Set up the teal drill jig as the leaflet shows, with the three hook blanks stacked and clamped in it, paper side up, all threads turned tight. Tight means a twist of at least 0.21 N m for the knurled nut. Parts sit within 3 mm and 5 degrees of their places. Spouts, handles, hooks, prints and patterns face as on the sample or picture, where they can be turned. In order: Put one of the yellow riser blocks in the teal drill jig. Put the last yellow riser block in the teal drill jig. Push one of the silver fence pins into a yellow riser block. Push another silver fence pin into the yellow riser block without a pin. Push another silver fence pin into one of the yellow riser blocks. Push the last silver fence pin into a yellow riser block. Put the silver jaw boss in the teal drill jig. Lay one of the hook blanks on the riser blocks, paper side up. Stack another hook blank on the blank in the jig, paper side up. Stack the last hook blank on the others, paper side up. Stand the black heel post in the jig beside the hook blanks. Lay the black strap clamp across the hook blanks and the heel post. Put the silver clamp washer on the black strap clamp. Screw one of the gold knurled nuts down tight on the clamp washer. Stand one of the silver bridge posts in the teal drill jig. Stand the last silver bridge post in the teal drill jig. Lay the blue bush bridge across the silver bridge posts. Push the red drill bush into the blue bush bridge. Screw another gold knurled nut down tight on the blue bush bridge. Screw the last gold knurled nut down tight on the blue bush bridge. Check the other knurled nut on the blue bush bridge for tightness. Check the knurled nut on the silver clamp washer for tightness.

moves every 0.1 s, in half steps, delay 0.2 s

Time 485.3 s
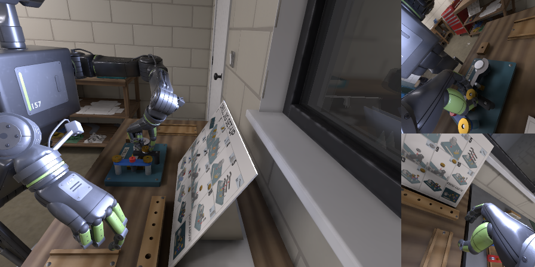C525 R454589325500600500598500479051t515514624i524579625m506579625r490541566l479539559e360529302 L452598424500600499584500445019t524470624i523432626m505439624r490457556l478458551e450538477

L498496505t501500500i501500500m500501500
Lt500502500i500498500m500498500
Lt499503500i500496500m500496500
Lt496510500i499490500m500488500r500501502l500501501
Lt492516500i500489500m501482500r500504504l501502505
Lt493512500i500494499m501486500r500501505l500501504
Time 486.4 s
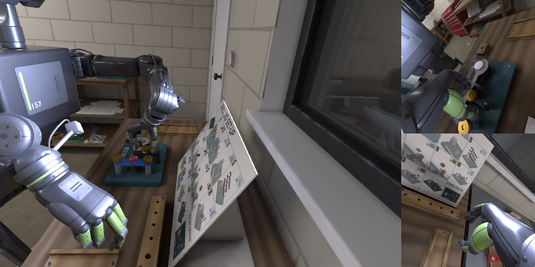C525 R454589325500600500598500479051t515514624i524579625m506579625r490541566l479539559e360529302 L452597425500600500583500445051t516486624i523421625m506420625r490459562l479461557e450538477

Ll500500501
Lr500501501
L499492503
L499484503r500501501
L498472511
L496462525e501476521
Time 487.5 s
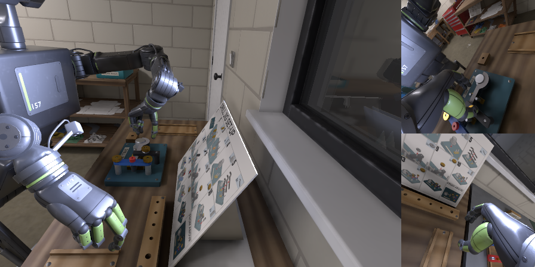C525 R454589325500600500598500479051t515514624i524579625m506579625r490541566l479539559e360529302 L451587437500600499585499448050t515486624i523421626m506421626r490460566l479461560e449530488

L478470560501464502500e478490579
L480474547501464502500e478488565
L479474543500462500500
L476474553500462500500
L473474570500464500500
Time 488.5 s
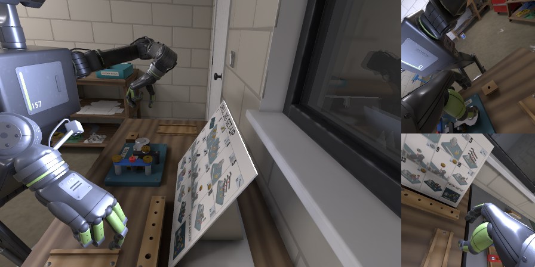C525 R454589326500600500598500479051t515514624i524579625m506579625r490541566l479539559e360529302 L439573476500600499600500502050t515486624i523421626m506421626r490460566l479461560e430525538

hold
hold
hold
hold
hold
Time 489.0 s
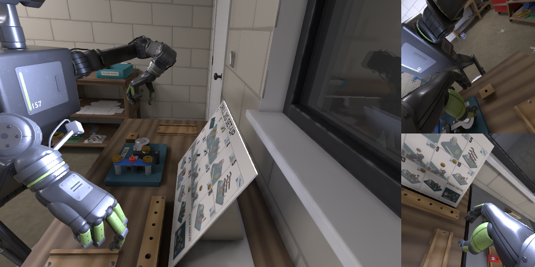C525 R455589325500600500598500479051t515514624i524579625m506579625r490541566l479539559e360529302 L439573478500600500600500503050t515486624i523421626m506421626r490460566l479461560e428525539

hold
hold
hold
hold
hold
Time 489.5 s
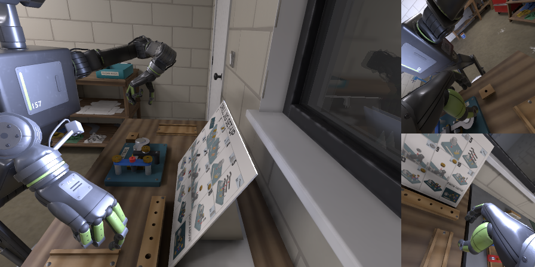C525 R454589325500600500598500479051t515514624i524579625m506579625r490541566l479539559e360529302 L439573478500600500600500502050t515486624i523421626m506421626r490460566l479461560e428525539

hold
hold
hold
hold
hold
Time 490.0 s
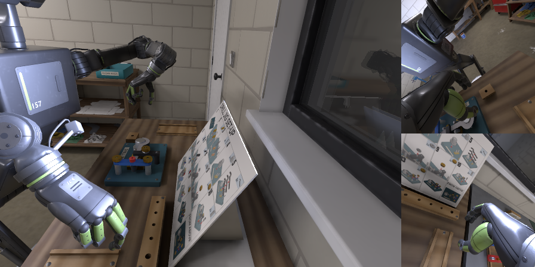C525 R454589325500600500598500479051t515514624i524579625m506579625r490541566l479539559e360529302 L439573478500600500600500502050t515486624i523421626m506421626r490460566l479461560e428525539

done
